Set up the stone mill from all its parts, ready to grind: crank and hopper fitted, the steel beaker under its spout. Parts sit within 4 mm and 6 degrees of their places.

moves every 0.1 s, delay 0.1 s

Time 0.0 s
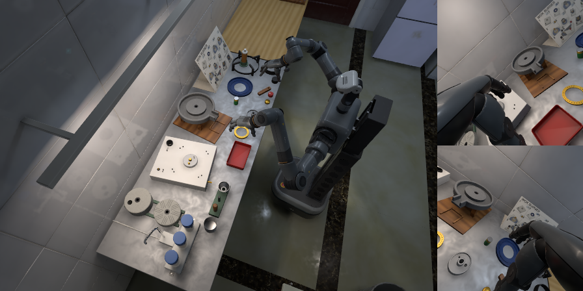C558 R576784556500600500413500549096t517487622i529606624m506607625r482607621e655771602 L531782454500600499587500451096t517513622i529394623m506393625r482393621e592794386

hold
B500500502
B501500508
B502500518
B502500527
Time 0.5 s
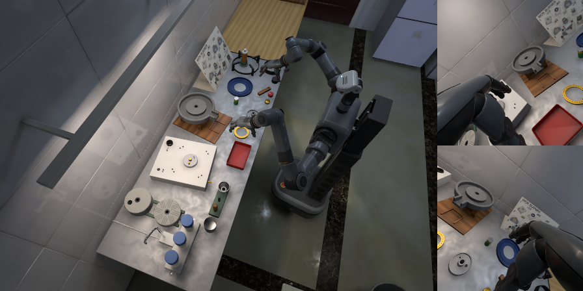C558 R575784554500600500412500547096t517487622i529606624m506607625r482607621e652771602 L532782451500600499588500453096t517513622i529394623m506393625r482393621e593794384

R499500498 L500500498 B503500535
B503500542
L500500499 B504500550
B505500555
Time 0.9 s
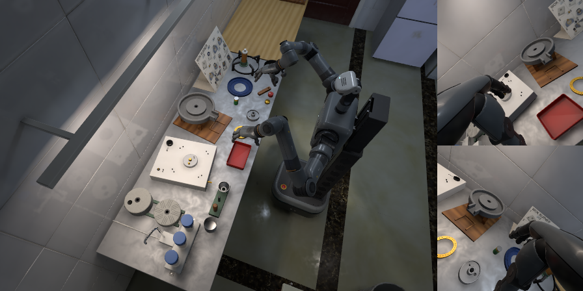C558 R565784541500600500407500536096t517487622i529606624m506607625r482607621e636771598 L536782433500600499594500465096t517513622i529394623m506393625r482393621e605794375

B506500561
R499500499 L500501499 B506500566
B506500572
B506501576
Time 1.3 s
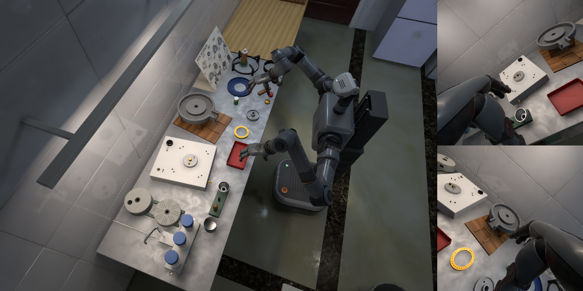C558 R553784518500600500401500517096t517487622i529606624m506607625r482607621e611771588 L546783406500600499599500484096t517513622i529394623m506393625r482393621e625795363

L501499499 B507501579
B507501582
B507501582
B507501583
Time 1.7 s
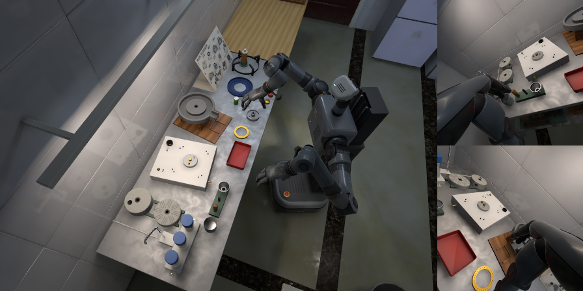C558 R546784487500600500400500492096t517487622i529606624m506607625r482607621e585771569 L566782377500600499600500508096t517513622i529394623m506393625r482393621e653795355

B507501582
B507501581
B507501578
B506501574
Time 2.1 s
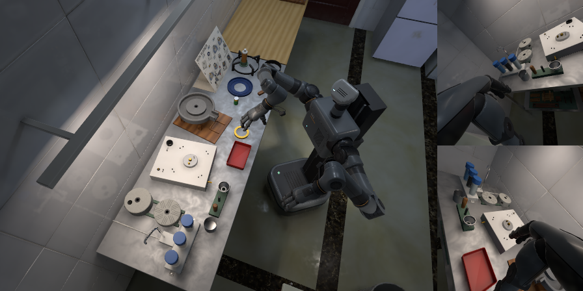C558 R546784455500600500405500468096t517487622i529606624m506607625r482607621e564771544 L593782353501600499595500532096t517513622i529394623m506393625r482393621e683795354

B506501570
B506501565
B505501560
L499500501 B504501554
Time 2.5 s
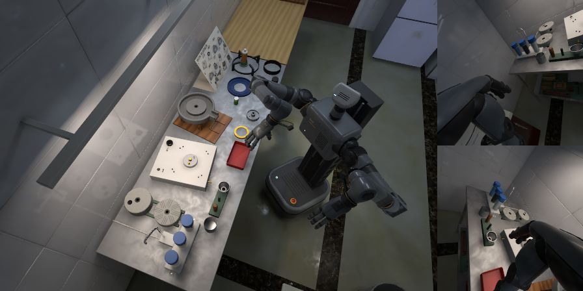C558 R552784430500600500414500450096t517487622i529606624m506607625r482607621e551771521 L618782339501600499586500551096t517513622i529394623m506393625r482393621e706795358

B504501547
B503501540
R499500501 B503501532
B502501524
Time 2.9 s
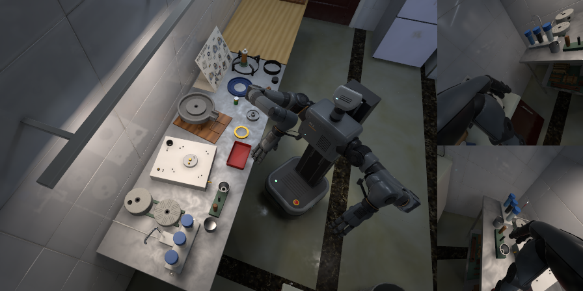C558 R558784415500600500421500439096t517487622i529606624m506607625r482607621e546771505 L635782334501600499579500561096t517513622i529394623m506393625r482393621e721794363

R499500502 L499500501 B501500516
L498500501 B500500507
hold
hold
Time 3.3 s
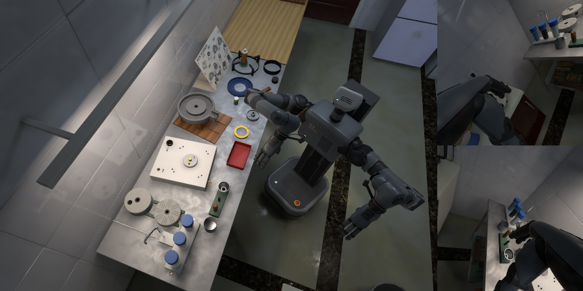C558 R560784412500600500423500437096t517487622i529606623m506607625r482607621e545771502 L639782333501600499577500564096t517513622i529394623m506393625r482393621e724794365

hold
hold
hold
hold
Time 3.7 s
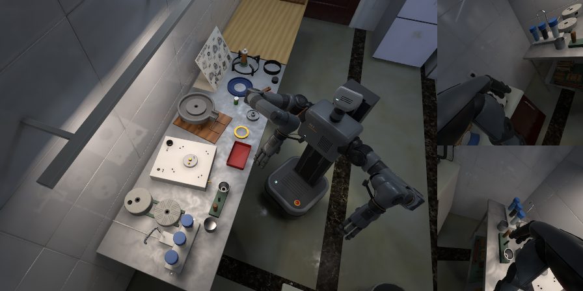C558 R560784412500600500423500437096t517487622i529606623m506607625r482607621e545771502 L639783333501600499577500564096t517513622i529394623m506393625r482393621e724794365

R492507497500501500500t500501500i500499500m500499500r500499500
R483515493500503500500t500506502i499494501m500493500r501493500
R472524488500505500500t500511502i499489501m500488500r501488500
R464530484500507500500t500514501i499486501m500488500r501489500
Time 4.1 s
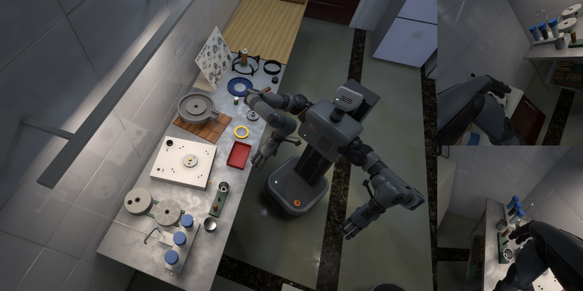C558 R553790409500600500420500440091t517492623i528600625m506601625r483600621e545774501 L639782333501600499577500564096t517513622i529394623m506393625r482393621e724794365

R459535482500509500500t500513500i499487500m500488500r501489500
R456536481499510500500t500510500i499488500m500488500r501488500
R454537481499510500500t500510500i499489500m500488500r501488500
R454538480500510501500t500513500i499488500m500488500r501488500
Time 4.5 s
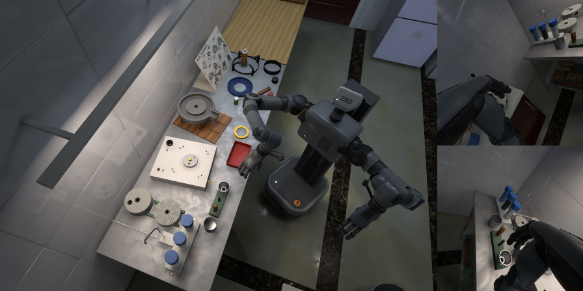C558 R534805401501600500412501452061t517507624i527584625m506586625r484585621e543780497 L639782333501600499577500564096t517513622i529394623m506393625r482393621e724794365

R453538480500511501500t500512500i499488500m500488500r501488500
R454536479499511501500t500510500i499488500m500488500r501488500
R455536480499512501500t500509500i499495500m500490500r501493500
R457534481499512501500t500508500i500495500m500495500r500495500
